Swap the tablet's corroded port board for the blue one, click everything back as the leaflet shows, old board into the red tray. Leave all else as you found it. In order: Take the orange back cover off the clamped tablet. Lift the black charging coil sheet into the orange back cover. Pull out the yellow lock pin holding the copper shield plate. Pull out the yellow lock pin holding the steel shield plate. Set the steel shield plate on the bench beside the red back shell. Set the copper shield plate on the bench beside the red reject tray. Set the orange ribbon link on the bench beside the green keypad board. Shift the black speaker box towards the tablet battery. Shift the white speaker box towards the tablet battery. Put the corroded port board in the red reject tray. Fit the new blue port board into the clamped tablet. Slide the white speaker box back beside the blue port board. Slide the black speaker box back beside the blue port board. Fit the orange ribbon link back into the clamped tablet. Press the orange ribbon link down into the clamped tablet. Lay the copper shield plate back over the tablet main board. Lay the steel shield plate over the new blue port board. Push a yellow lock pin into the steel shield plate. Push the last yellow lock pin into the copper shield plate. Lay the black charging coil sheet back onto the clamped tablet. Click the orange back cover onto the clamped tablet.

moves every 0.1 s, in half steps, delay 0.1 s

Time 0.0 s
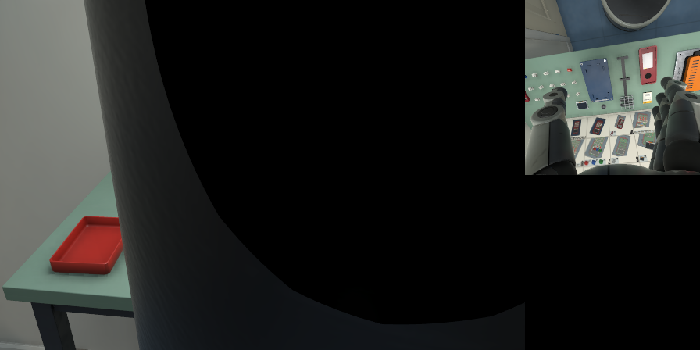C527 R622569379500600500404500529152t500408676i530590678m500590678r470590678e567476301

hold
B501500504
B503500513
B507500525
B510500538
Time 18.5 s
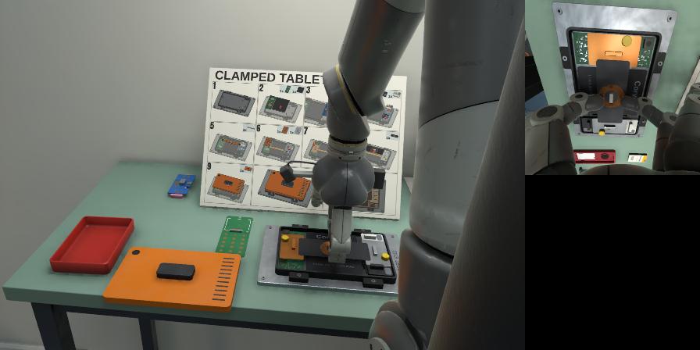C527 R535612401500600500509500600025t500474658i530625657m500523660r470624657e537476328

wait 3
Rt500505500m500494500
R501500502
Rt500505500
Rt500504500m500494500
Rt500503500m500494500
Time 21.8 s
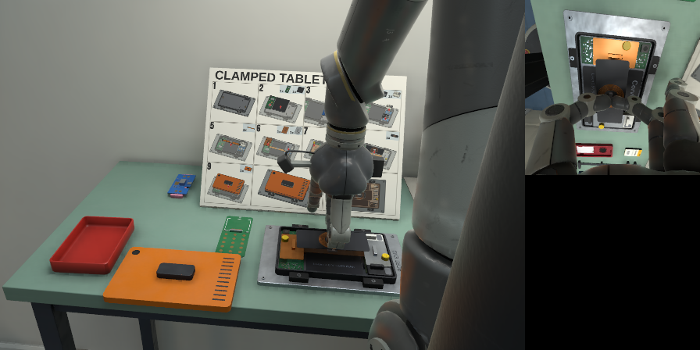C527 R533607401499600501503499600000t500485658i530602674m500507660r470594676e537475325

R450498481503454503500t500508495
R446500483503452503500m500488493
R446500483504450505500
R447500480504450505500m500489493
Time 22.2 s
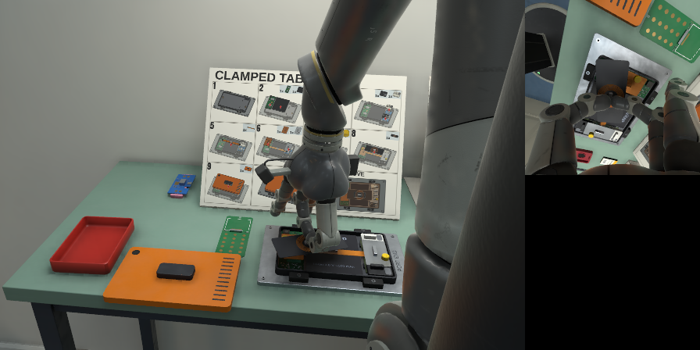C527 R522606397497600503469496595000t500485658i530601674m500507660r470594677e536474321

R447498480504452505500
R445500481504452505500t500507495
R445500481504450505500
R448500482503450503500
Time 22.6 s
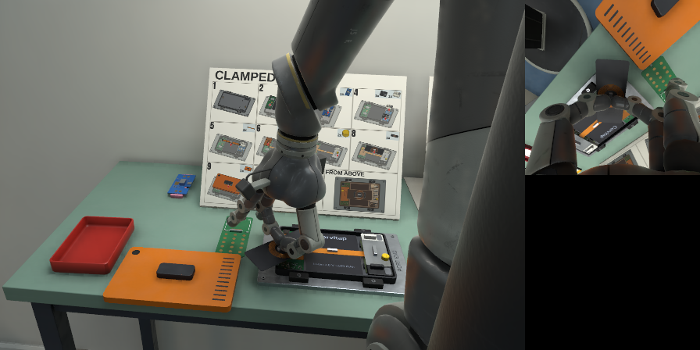C527 R510606393493600504436492576000t500485658i530601674m500507660r470594677e536473318

R446500483503452503500m500490494
R446500483502452505500
R448500482502452505500
R446500483504452505500
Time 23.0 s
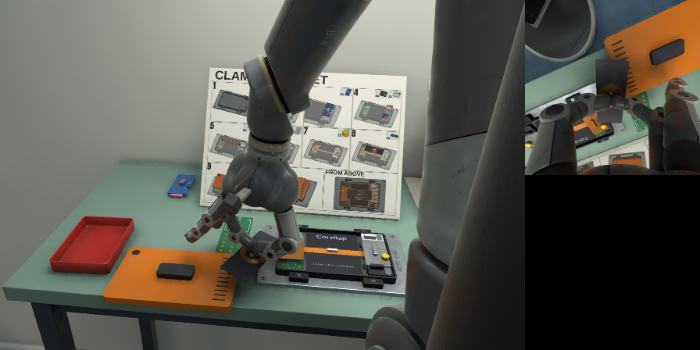C527 R498606389489599503412488547000t500485658i530601674m500507660r470594677e534473317

R451500483504452505500
R458502486504454505500
R469514490502466504500
R479536492
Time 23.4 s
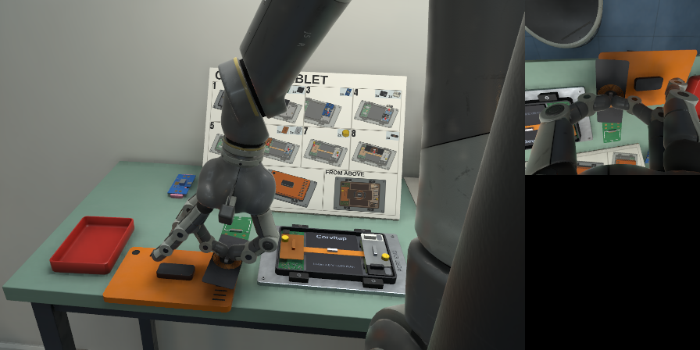C527 R488607385485599502402485512000t500485658i530601674m500507660r470594677e533473318

R489544496
R497534499
R500516500
R502506499
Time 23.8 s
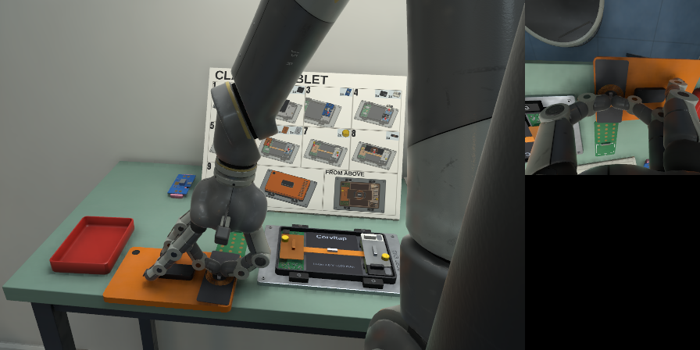C527 R486615385485599501402485510000t500486658i530601674m500507661r470594677e531475324

hold
hold
R500502500500500500500t500505497i500505497m500492495
Rt500502499i500502499m500497498
Rt500499500i500501500m500501500
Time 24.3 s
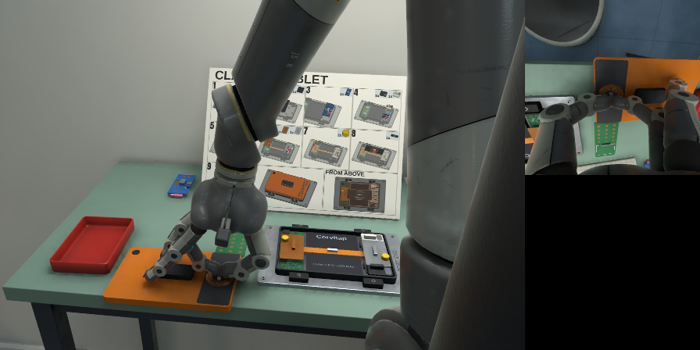C527 R486615385485599501402485510000t500486658i530602674m500508661r470594677e531475325

Rt500498500i500499500m500502500
Rt500496500m500504500
Rt500492500i500509495m500510500r500511494
Rt500495500i500516490r500519489
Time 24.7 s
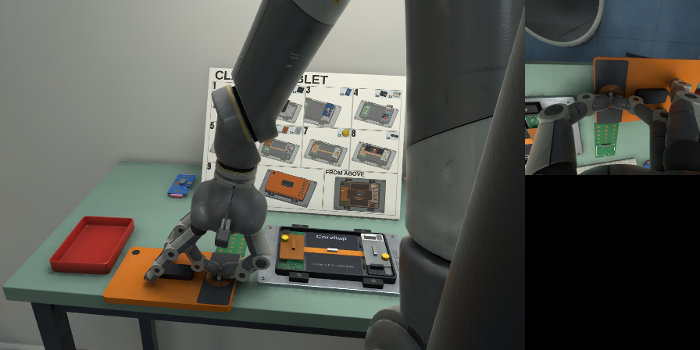C527 R486615385485599501402485510003t500483658i530601674m500510661r470594676e530475325

Ri500516489r500520488
Ri500513490r500519488
Ri500510492r500513490
Ri500507494r500509493
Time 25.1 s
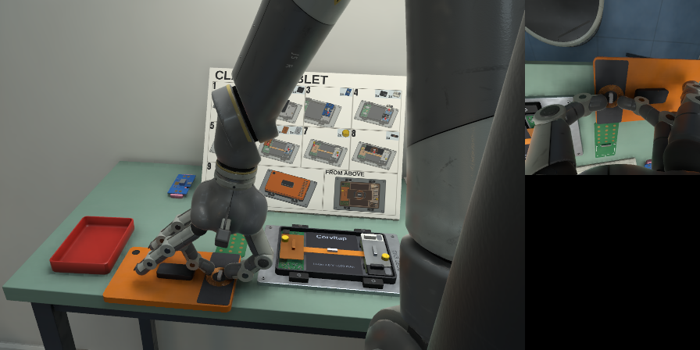C527 R486615385485599501402485510015t500479658i530619662m500518661r470618663e531475325

hold
R500496500t500501500
R500484500i500502498
R502472499i500503497
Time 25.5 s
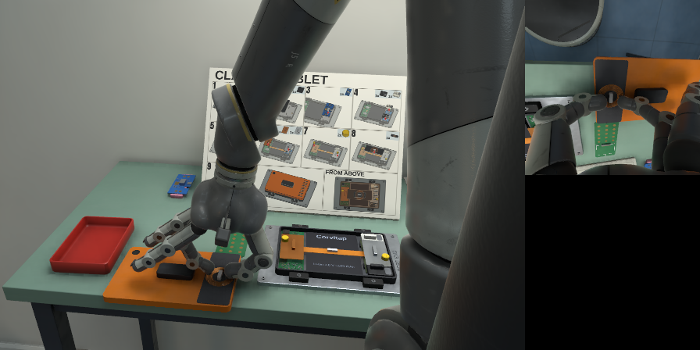C527 R486614385485599501402485510015t500479658i530622659m500518661r470624657e531475325

R509462505500504500500
R515460513499512498500
R519474518497530497500
R522492519497546497500i500504496
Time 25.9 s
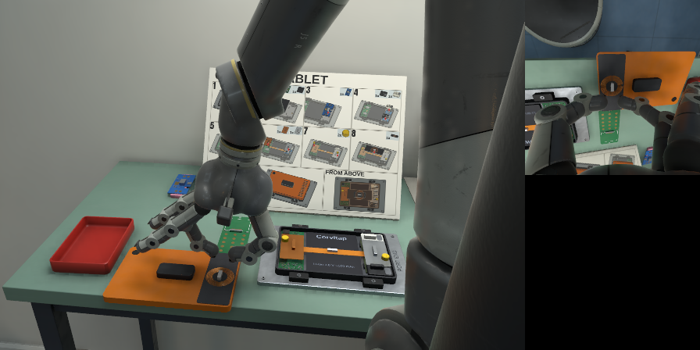C527 R488606386485599502403485517015t500480658i530622659m500518661r470624657e533474319

R528500523497552497500
R533500525496554495500
R534500526496554495500
R533500529496554495500
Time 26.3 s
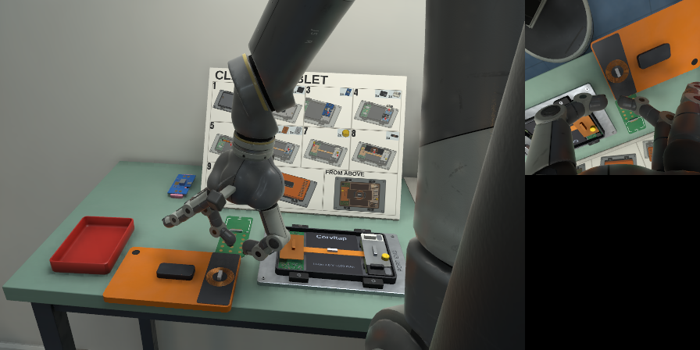C527 R494606391489599504417489554015t500480658i530622659m500518661r470624657e533474319

R532500527496554495500
R534500526496554495500
R534500526498554496500
R534500526498554496500
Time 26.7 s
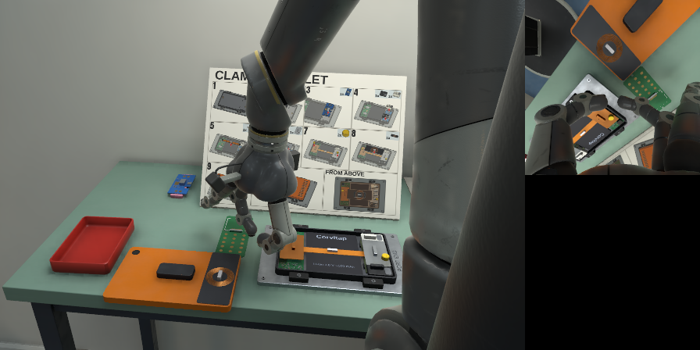C527 R502606398494600504446493584015t500480658i530622659m500518661r470624657e533474323

R535500528496554495500
R533500529496554495500
R532502527496554495500
R528502523497550497500
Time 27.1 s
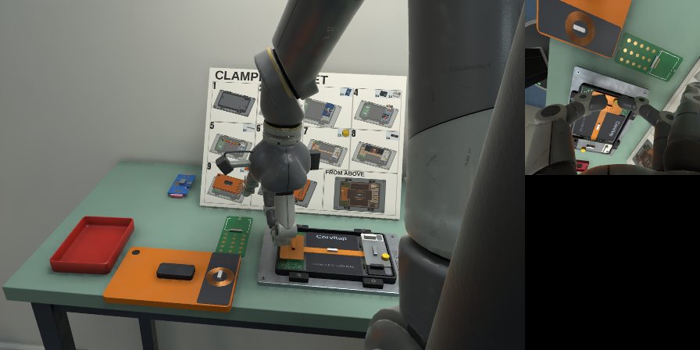C527 R509606404498600503486497599015t500480658i530622659m500518661r470624657e532475327

R521514517498536496500
R515524513499520498500
R507526506
R503522501
